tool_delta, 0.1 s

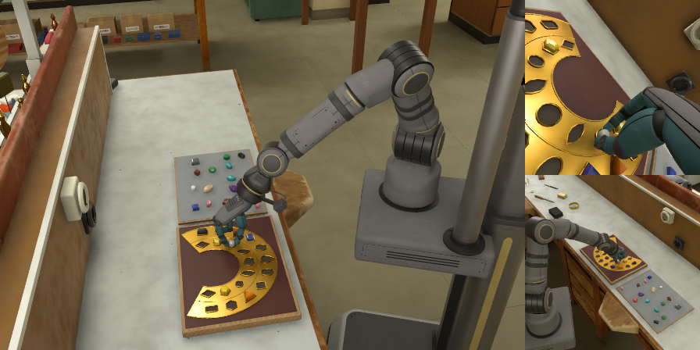R -90 780 866, 1 100 0, -96 1 -26, 4, tips 14 27 105, 13 49 106, 6 38 55. Base. Camera 808, -1 57 82, 100 3 0

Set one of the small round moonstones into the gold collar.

R500499499500500500501t500499500i500501500m500500500 B500500500
